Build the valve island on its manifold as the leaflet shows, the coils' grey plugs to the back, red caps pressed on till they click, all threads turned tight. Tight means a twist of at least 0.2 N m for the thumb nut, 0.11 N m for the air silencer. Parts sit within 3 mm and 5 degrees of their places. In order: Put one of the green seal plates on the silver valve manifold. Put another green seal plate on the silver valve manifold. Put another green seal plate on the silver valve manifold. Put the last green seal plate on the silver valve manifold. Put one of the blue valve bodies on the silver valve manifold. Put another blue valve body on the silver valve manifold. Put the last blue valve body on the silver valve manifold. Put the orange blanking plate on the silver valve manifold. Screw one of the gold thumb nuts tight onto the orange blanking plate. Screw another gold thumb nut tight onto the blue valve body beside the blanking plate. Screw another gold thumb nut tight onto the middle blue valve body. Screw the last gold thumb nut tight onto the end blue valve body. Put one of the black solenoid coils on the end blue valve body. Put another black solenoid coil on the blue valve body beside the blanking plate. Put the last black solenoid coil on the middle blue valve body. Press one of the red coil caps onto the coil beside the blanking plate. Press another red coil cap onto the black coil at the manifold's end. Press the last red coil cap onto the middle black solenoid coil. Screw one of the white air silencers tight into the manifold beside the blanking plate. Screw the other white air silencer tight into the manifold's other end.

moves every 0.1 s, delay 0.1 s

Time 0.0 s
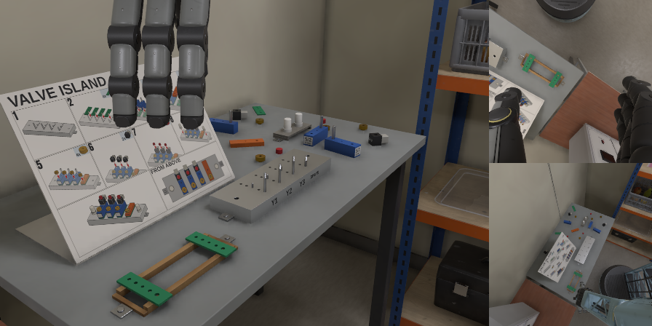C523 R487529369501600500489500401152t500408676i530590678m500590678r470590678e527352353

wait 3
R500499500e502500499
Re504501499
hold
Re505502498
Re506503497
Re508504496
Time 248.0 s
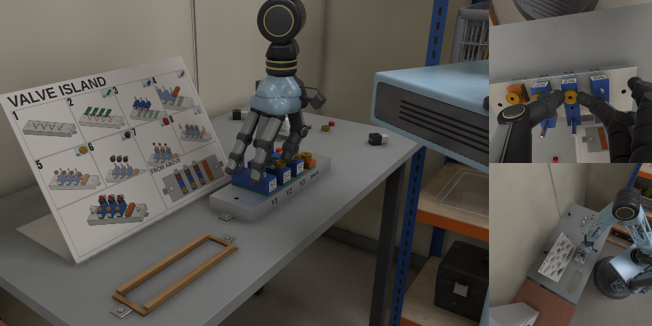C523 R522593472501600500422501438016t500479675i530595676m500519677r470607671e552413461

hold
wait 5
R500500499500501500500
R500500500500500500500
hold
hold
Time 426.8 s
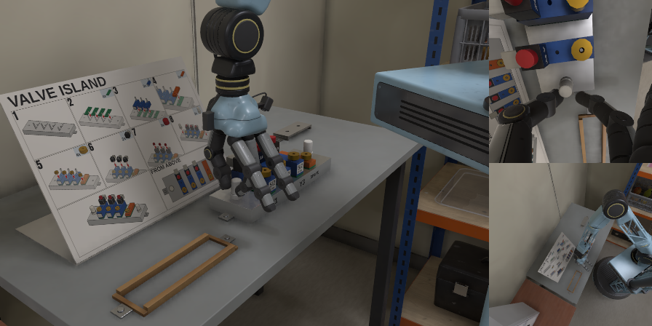C523 R500597451500600500569500427021t500473677i530620661m500518677r470622659e546423473

R513501522t500506499i500503497
R498501515t500509498i500503497
R484500504t500504499
R480500491i500503497r500501500
R482500482t500499500i500503497m500498500
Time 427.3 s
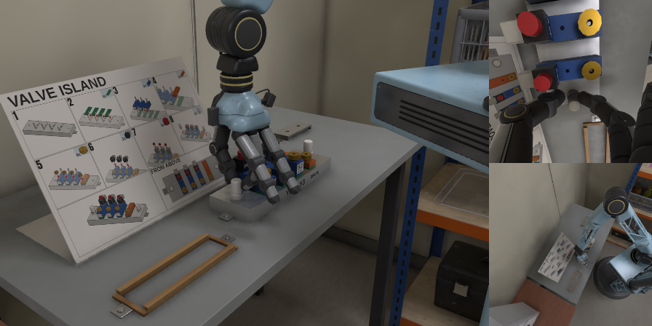C523 R499597456501600500568499427022t500479676i530618663m500525679r470624657e547424477

R490501480t500499500i500506495m500493499
R504500485i500507494m500493499
R517499497m500498500
R521499508
R518500518m500501500
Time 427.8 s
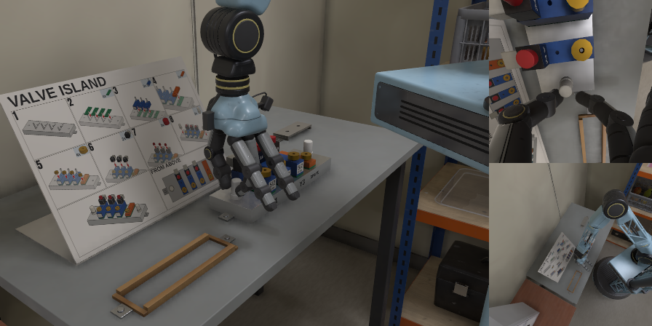C523 R500597451500600500569500427022t500473677i530623659m500518678r470624657e546423473

R513501522t500506499i500502498
R498501515t500509498
R483500504t500505499i500502498
R480500491t500501500i500503497
R482500482
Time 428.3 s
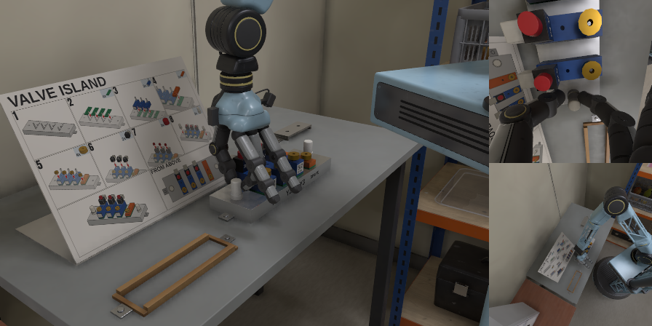C523 R499597456501600500568499427023t500480676i530622659m500526680r470624657e547424478

R491501480t500499500m500492498
R504500485m500492498
R518499497m500498500r500500499
R521499508
R518500518r500501499
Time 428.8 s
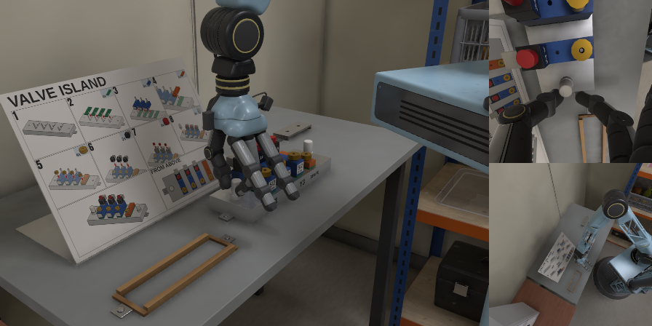C523 R500597451500600500569500427022t500473677i530622659m500518678r470623658e546423473

R513501522t500506498
R498501515t500508498
R483501504
R480500491t500501500
R482499482m500498499
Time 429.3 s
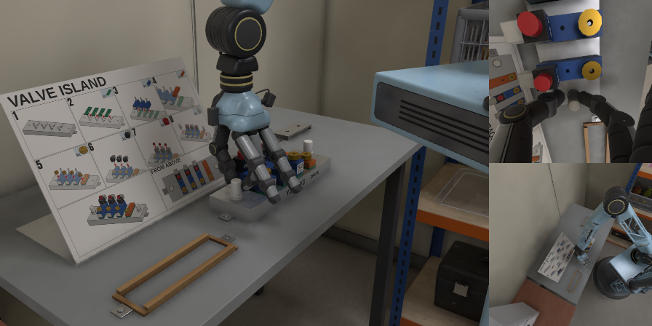C523 R499597456501600500568499427023t500479676i530622659m500525680r470625657e547425478

R491500480m500493498
R504501485m500493497
R517500497m500498499
R521499508
R518500518m500501501
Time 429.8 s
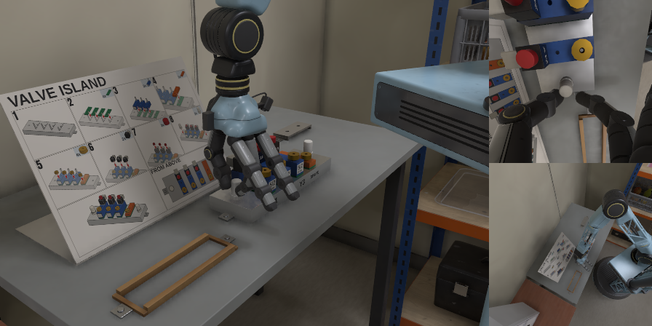C523 R500597451500600500569500427022t500473677i530622659m500518677r470625657e546423473

R513501522
R498501514t500508498
R484500504t500504499
R480500491t500501500
R482499483
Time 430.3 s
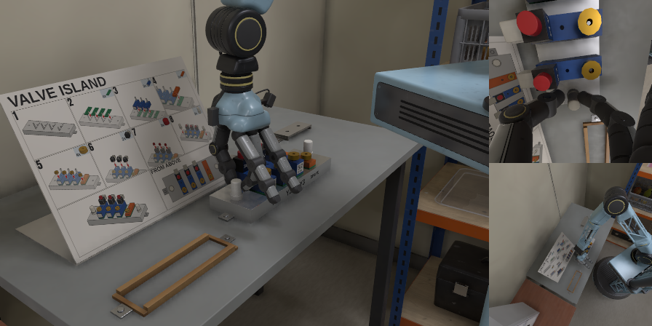C523 R499597456501600500568499427023t500479676i530622659m500526680r470625657e547425478

R491500480m500493498
R504500485m500492498
R517500497m500498499
R521499508
R518500518m500501500
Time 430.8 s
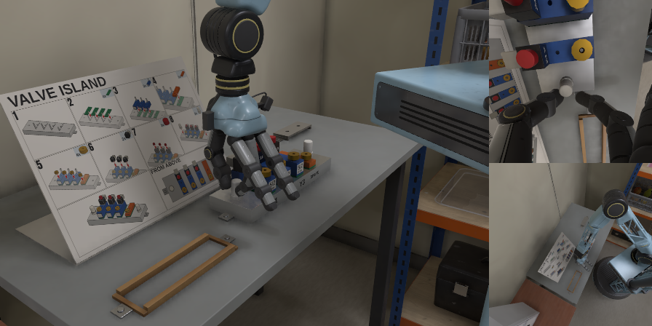C523 R500597451500600500569500427021t500473677i530622659m500518678r470625657e546423473

R513501522t500506498
R498501514t500508497
R484500504t500504499
R480500491t500501500
R482500483
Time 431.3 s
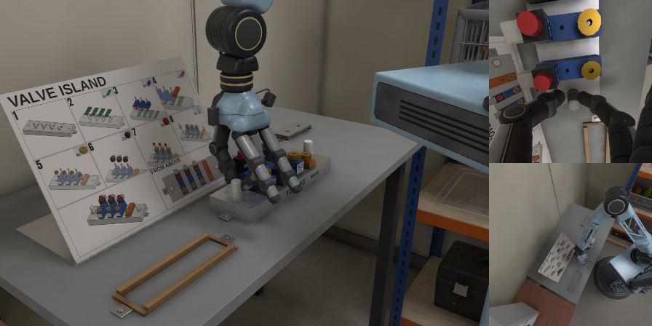C523 R499597456501600500568499427023t500479676i530622659m500525679r470625657e547425478

R491501480m500493499
R504500485m500493498
R517499497m500498500
R521499508
R516501516
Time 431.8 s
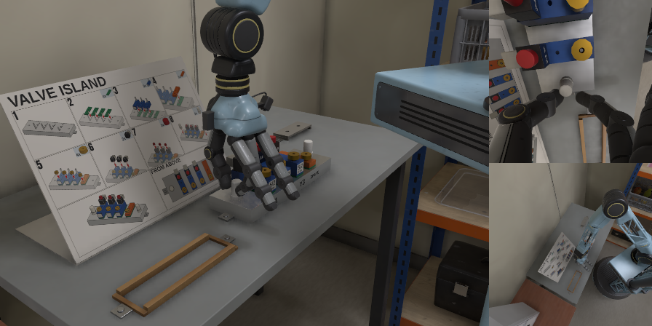C523 R500597451500600500569500427022t500473677i530622659m500519678r470625657e546423473

R511501518t500506498
R504501512t500508498
hold
Rt500501500
hold
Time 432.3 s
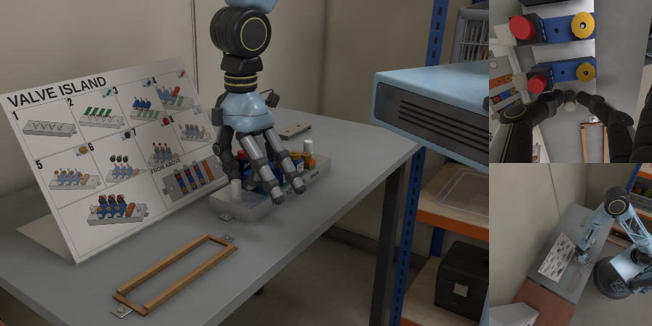C523 R503597456500600500568500427016t500479676i530622659m500519678r470625657e548423477

hold
R495499495500494500500t500496500m500503500
R490499491500488500500m500504500
R491499492500488500500m500503500
R496500497500492500500t500499500m500501500
R500500500500491500500
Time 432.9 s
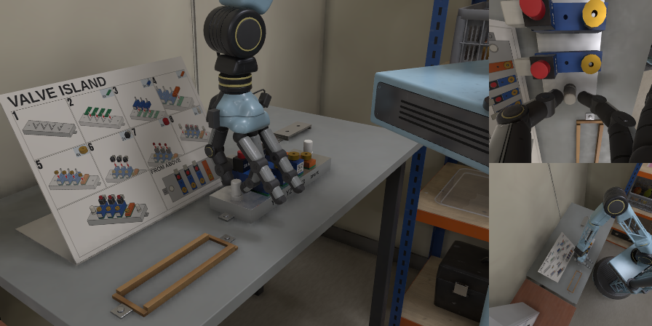C523 R500597453501600500577499436023t500476676i530622659m500522678r470625657e547425478

R501501500500488500500t500501500
R500501501500490500500
hold
hold
R500500499
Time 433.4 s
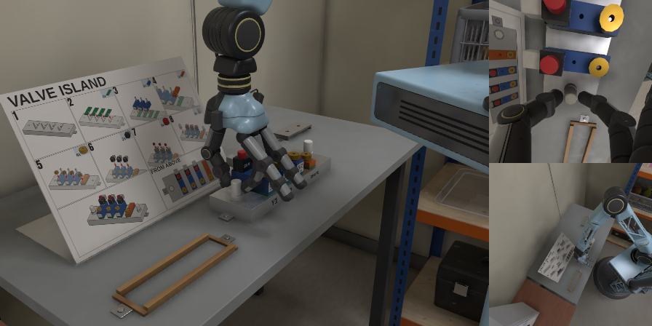C523 R500597454501600500585499447022t500476676i530622659m500522678r470625657e548426480

hold
Rt500503500i500503498m500496500
R500499500500501500500t500505500m500494500
Rt500505500
R500500500500501500500t500506498i500499501m500490496r500498502
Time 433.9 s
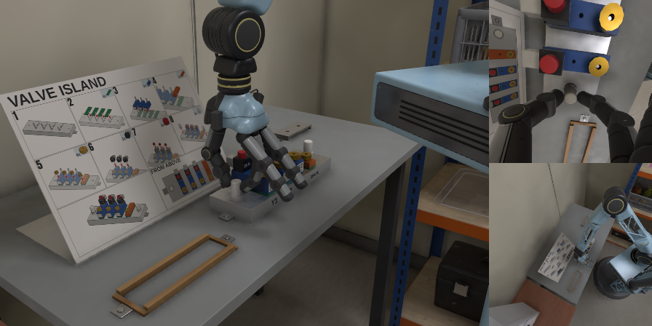C523 R500597454501600500584499446018t500478676i530624658m500519679r470625657e548425480

R501500500500504501500t500514494i500493506m500477489r500493506
R501500500500510501500t500518492m500472486r500493506
R500499500500518500500t500516493i500492506m500476488r500492506e496495487
R500499500500527500500t500517493i500492506m500475489r500492506
R500499500500531500500i500492506r500492506
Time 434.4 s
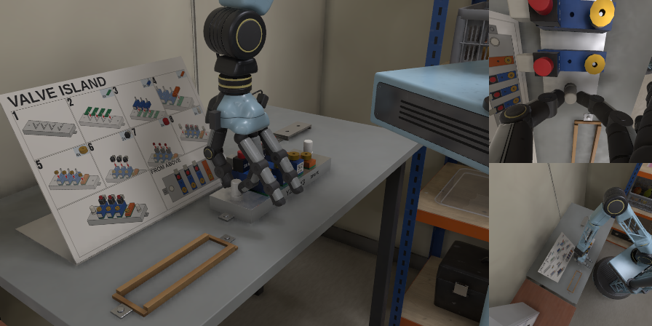C523 R500597454500600500574500432014t500480676i530616664m500518678r470617664e546424475

R501499500500532500500t500517493i500492505m500474488r500492505
R501499500500531500500i500492505r500492505
R501499499500530500500i500492505r500492505
R501499499500523500500i500492505r500492505
R501499499500512500500i500493504m500475489r500492504
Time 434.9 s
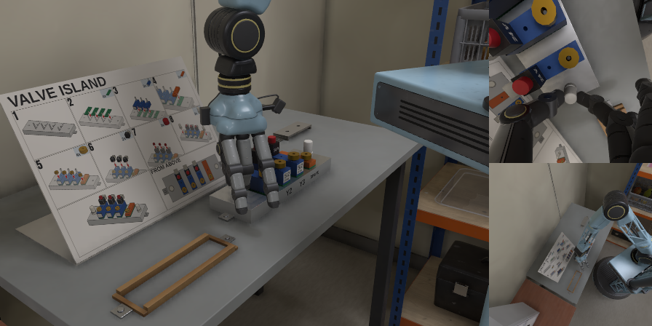C523 R500597454500600500528500404014t500480676i530604672m500517678r470605672e544421468

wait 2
Rt500513495m500481492r500498501
R501500499t500505499i500501500m500493498r500501500
Rt500499500m500501500
hold
R501500500
R501499500t500500499m500501500
R501498500t500498500m500503500
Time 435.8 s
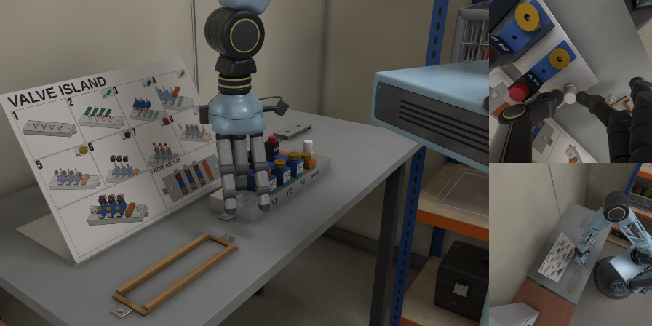C523 R500597454500600500522500403018t500477676i530600675m500519678r470599675e544421467

R500497499500499500500t500499500m500501500
R500498500500494500500t500498500m500501500
R500500500500487500500t500499499
R500501501500475500500
R500500501500466500500i500508495m500501500r500509495
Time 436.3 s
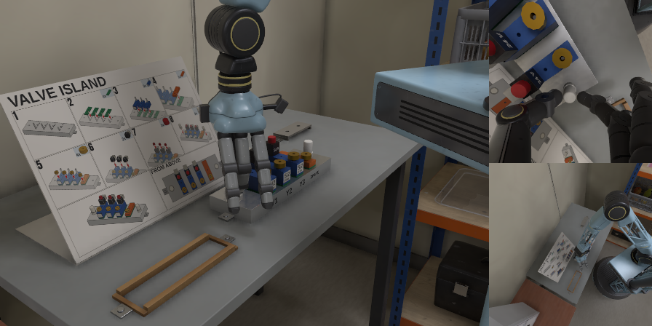C523 R500597453500600500534500406022t500475676i530600675m500521678r470599675e545422470

R500500500500461500500i500515490r500515491
R500500500500462500500t500500501i500524483r500524483
R500501500500469500500t500501500i500518487m500497499
R500501500500479500500t500503499i500507495m500492497r500507495
R500501500500490500500t500499500i500504497m500500501r500504496
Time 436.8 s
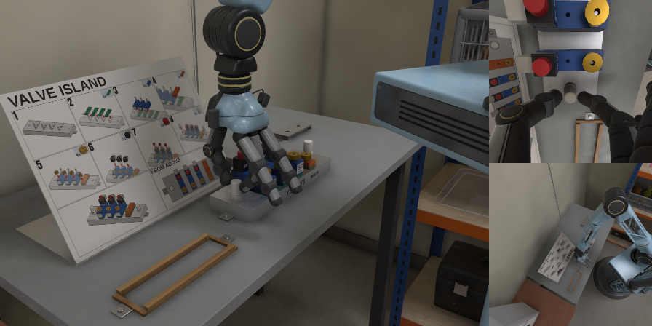C523 R500597454500600500581500442021t500475676i530623659m500520678r470622659e548425479

R500500500500497500500t500501501m500502501r500502498
Rt500500501m500503501
Ri500502498m500502500
Rm500501500
Rt500503500m500496500
R501500500t500505500i500502498m500495500
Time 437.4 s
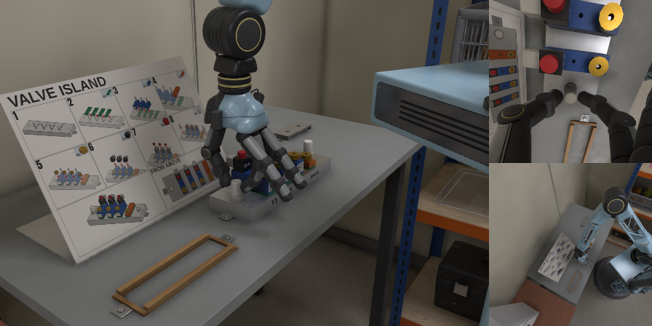C523 R500597454500600500584500446022t500476676i530623659m500522678r470624657e548425479

R501500500500501500500t500505500m500495500
Rt500505498i500502498m500493497r500499501
R500500500500504500500t500513495i500499501m500480491r500494505
R500500500500509500500t500519491i500495504m500470485r500493506
R500500500500514500500t500518492i500492507m500473487r500492506
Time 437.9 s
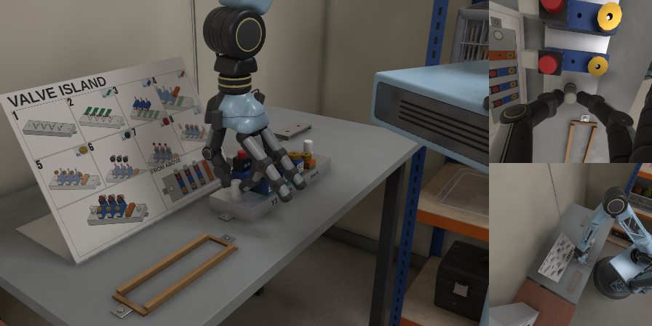C523 R500597453500600500582500443015t500479676i530621661m500518678r470621660e547425478

R500499500500516500500t500518492i500491507m500473487r500492506
R501499500500516500500t500518492i500492506m500472487r500492506
R501499500500516500500t500519492r500492505
R501499500500513500500i500497502r500492505
R501499500500508500500r500492505
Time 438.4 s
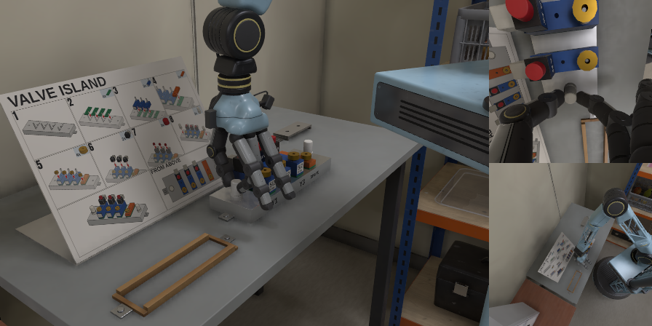C523 R500597454500600500564500424014t500480675i530609670m500517677r470609669e546424475

Rr500492505
Rr500492505
hold
hold
hold
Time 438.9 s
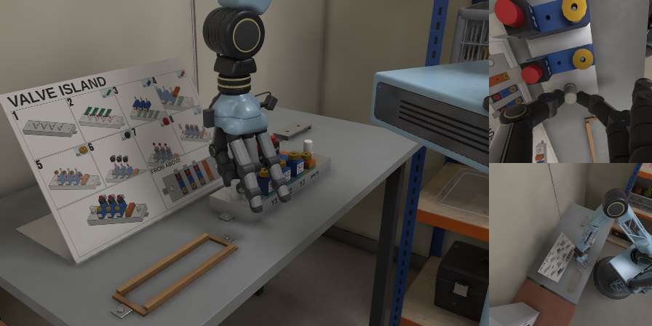C523 R500597454500600500561500421014t500480675i530606672m500517677r470598675e546423474

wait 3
Rt500515494i500501499m500478490
R501498500t500506498i500501500m500491497
R501497500t500499500i500501500m500500501
R501496500m500501500
R501490500
R502483500t500500499m500500499
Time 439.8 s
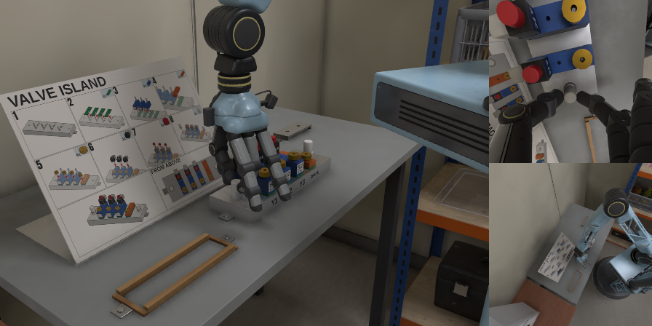C523 R500595454500600500561500421018t500477676i530606672m500519678r470598676e547422474

R507475498t500498499m500502499
R512470496t500499500i500507495m500502500r500509495
R519466494t500495500m500505500r500515491
R523464494t500492501i500513490m500508501r500519487
R526464494t500489500i500511492m500511500r500517488
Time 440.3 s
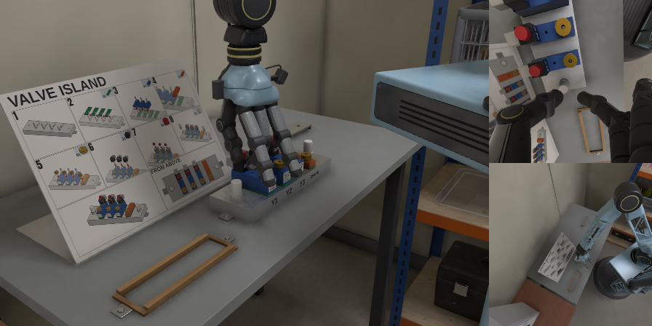C523 R507580452500600500561500421026t500474675i530609670m500524678r470611668e562411471

R527464493t500488500m500512500r500512490
R527465492t500488500m500512500r500507494
R527467492t500490500i500505496m500510500r500504497
R526471493i500505495
R524475494i500505495r500501499
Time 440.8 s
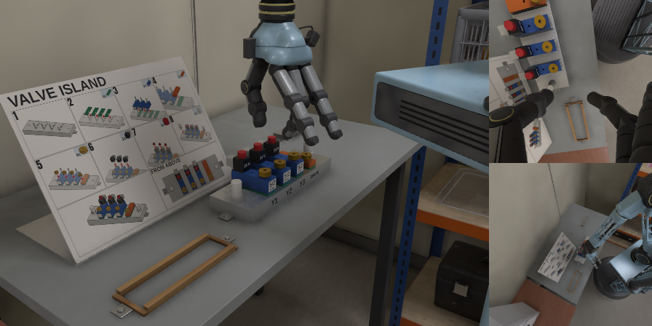C523 R520563448500600501561501421057t500459676i530619662m500539678r470624657e584398462

R518485495i500505496
R513495497i500503497
R506500499
Ri500505496
hold
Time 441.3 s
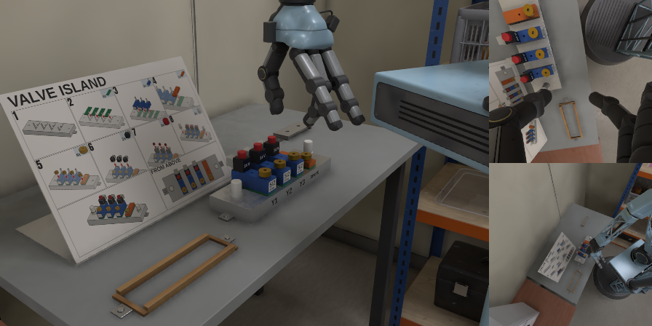C523 R526559447500600500561500421059t500458676i530618663m500541678r470624657e591395457

hold
Ri500505496
hold
Ri500502498
hold
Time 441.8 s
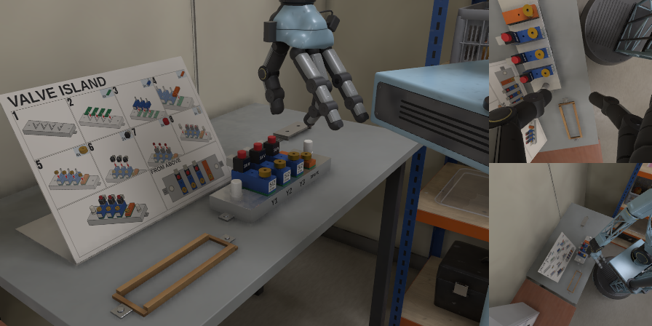C523 R526559447500600500561500421059t500458676i530625657m500541678r470624657e591395457

hold
hold
hold
hold
hold
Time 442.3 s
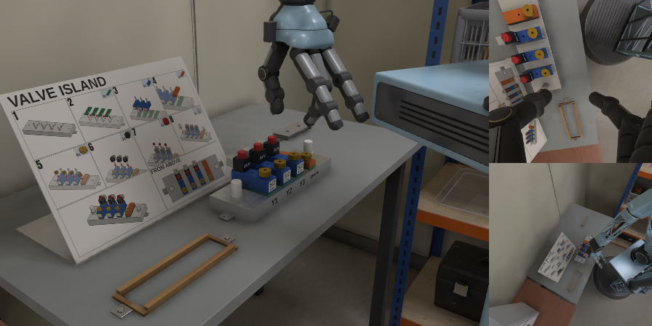C523 R526559447500600500561500421059t500458676i530625657m500541678r470624657e591395457

hold
hold
hold
hold
hold
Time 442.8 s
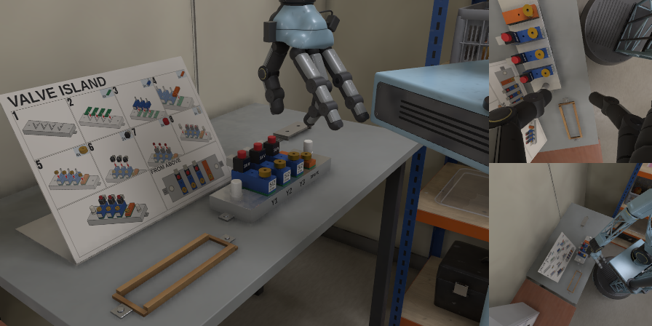C523 R526559447500600500561500421059t500458676i530625657m500541678r470624657e591395457

done
